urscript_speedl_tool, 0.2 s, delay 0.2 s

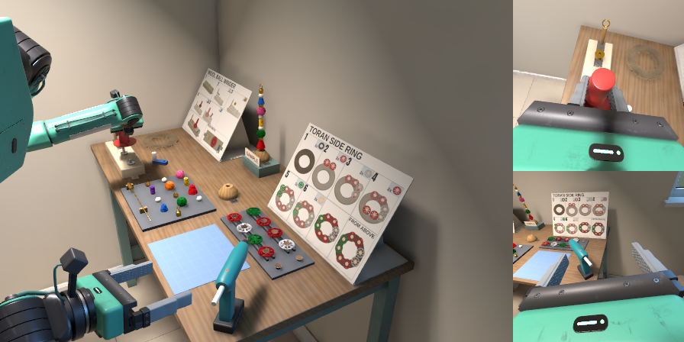R -151 477 528, 74 19 64, 67 -12 -73, 110. L -494 592 1464, -38 63 67, 87 -1 50, 34. Base. Camera 742, 0 46 89, 100 0 0

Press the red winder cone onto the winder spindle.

speedl(in_tool([0.000, 0.000, 0.000, 0.00, 0.00, 0.00]), a=5) # right
rq_move(0) # right
speedl(in_tool([0.026, 0.000, 0.072, 0.00, 0.00, 0.00]), a=5) # left
rq_move(199) # left
set_base([0.000, 0.000, 0.00])
